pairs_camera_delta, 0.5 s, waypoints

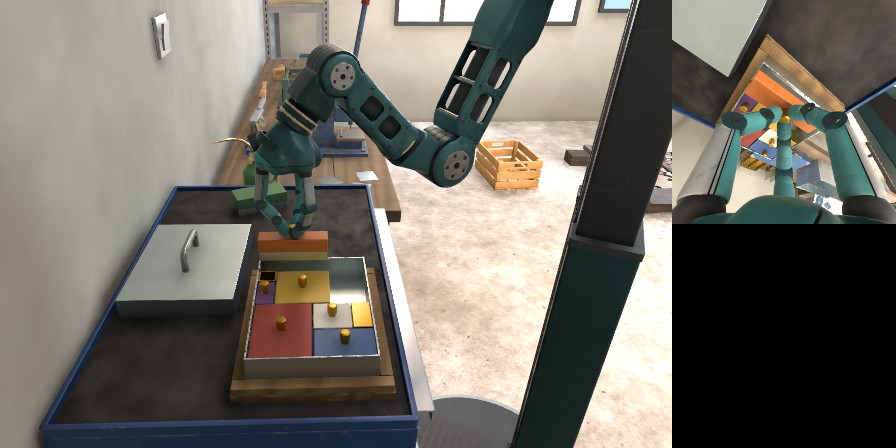R -69 3 796, 2 93 36, 98 -9 17, 9, tips 0 -12 152, 12 7 152, -10 6 153. Base. Camera 1485, 0 -87 -49

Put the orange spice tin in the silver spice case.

position x=+3 y=+6 z=+0 rotation rx=-0.3 ry=-0.9 rz=-0.8 grip=-9 thumb thumb_x=+0 thumb_y=+10 thumb_z=-5 index index_x=-11 index_y=-7 index_z=-6 middle middle_x=+13 middle_y=-8 middle_z=-7 | base forward=+0 left=+0 turn_left=+0.0
